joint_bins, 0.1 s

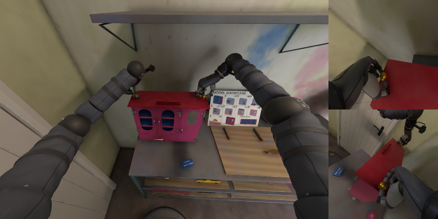R joints 87 25 -70 37 110 -94 -81, 657 -212 1191, -1 0 -100, -9 100 0, 11, tips 17 28 107, 18 65 108, 6 44 74, -10 40 66, -22 39 60. L joints 70 21 -52 80 24 -113 78, 657 198 1188, -1 0 -100, -68 -74 0, 12, tips 17 -26 106, 18 -63 108, 6 -43 74, -10 -40 66, -21 -39 59. Torso joints 856. Base. Camera 134 3 1573, 73 2 -68, 3 -100 0

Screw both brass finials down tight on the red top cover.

128 128 128 127 128 128 128 0 128 130 127 128 125 127 128 128 126 128 128 127 128 128 126 128 128 128 128 128 128 128 21 128 128 128 128 128 128 128 128 128 128 128 128 128 128 128 128 128 128 128
